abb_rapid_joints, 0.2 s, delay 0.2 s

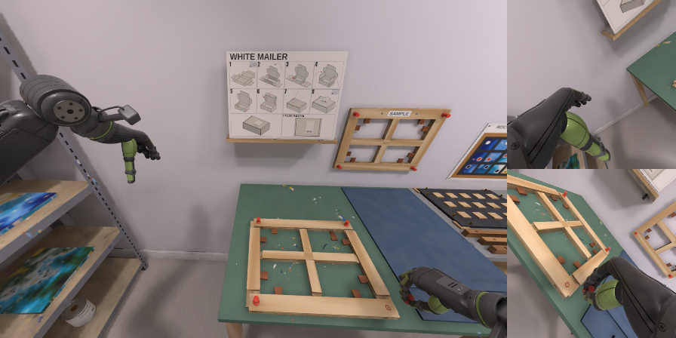R joints 84 112 -108 132 67 -29 6, 314 -390 76, 10 -3 -99, 93 35 9, 2, tips 15 37 124, 23 53 125, 7 55 125, -10 42 56, -22 42 51. L joints 94 64 -61 102 76 -91 35, 502 330 338, 1 0 -100, -100 0 -1, 96, tips 15 12 123, 21 -106 124, 4 -106 125, -13 -107 122, -28 -104 102. Torso joints 399. Base. Camera 110 4 589, 84 4 -54, 5 -100 0
T_ROB_R: MoveAbsJ [83.7,111.9,-107.9,132.0,67.3,-29.3,6.1], vmax, fine, tool0;
T_ROB_R: g_MoveTo 1.9;
T_ROB_R: Set_thumb [15.5,37.3,124.0];
T_ROB_R: Set_index [23.3,53.0,125.2];
T_ROB_R: Set_middle [6.6,55.5,125.3];
T_ROB_R: Set_ring [-9.9,42.4,56.1];
T_ROB_R: Set_little [-21.9,42.0,50.9];
T_ROB_L: MoveAbsJ [94.1,63.7,-61.3,102.2,75.8,-90.9,34.5], vmax, fine, tool0;
T_ROB_L: g_MoveTo 96.0;
T_ROB_L: Set_thumb [15.0,12.0,123.1];
T_ROB_L: Set_index [21.1,-105.7,124.2];
T_ROB_L: Set_middle [4.0,-106.2,125.3];
T_ROB_L: Set_ring [-12.5,-106.9,121.5];
T_ROB_L: Set_little [-28.1,-104.4,102.2];
Set_torso [399.4];
Set_base [0.0,0.0,0.0];

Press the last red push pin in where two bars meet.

T_ROB_R: MoveAbsJ [86.3,109.5,-114.0,135.3,52.8,-29.5,19.6], vmax, fine, tool0;
T_ROB_R: g_MoveTo 0.0;
T_ROB_R: Set_thumb [15.5,45.0,121.7];
T_ROB_R: Set_index [23.3,51.0,124.2];
T_ROB_R: Set_middle [5.6,48.5,122.3];
T_ROB_R: Set_ring [-10.0,43.0,56.0];
T_ROB_R: Set_little [-21.4,41.6,51.2];
